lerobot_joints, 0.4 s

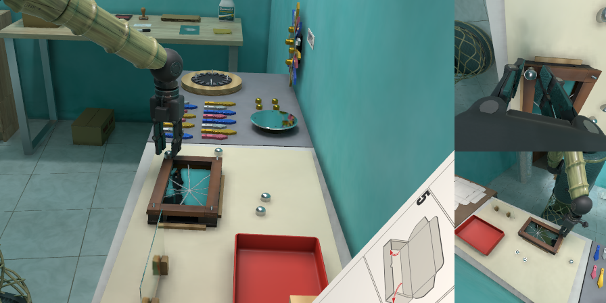R joints 145 -4 36 94 -20 -56 147, 699 120 89, 0 0 -100, 97 -23 0, 32. Torso joints 407. Base. Camera 866 -1093 694, 0 89 -45, 100 2 3
{"j1.pos": 145.2, "j2.pos": -4.4, "j3.pos": 35.7, "j4.pos": 94.4, "j5.pos": -20.2, "j6.pos": -55.8, "j7.pos": 147.4, "grip.pos": 29, "t1.pos": 406.8, "forward.pos": 0.0, "left.pos": 0.0, "turn_left.pos": 0.0}

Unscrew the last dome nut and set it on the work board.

{"j1.pos": 145.0, "j2.pos": -4.8, "j3.pos": 35.2, "j4.pos": 95.1, "j5.pos": -20.2, "j6.pos": -54.1, "j7.pos": 147.8, "grip.pos": 8, "t1.pos": 406.9, "forward.pos": 0.0, "left.pos": 0.0, "turn_left.pos": 0.0}
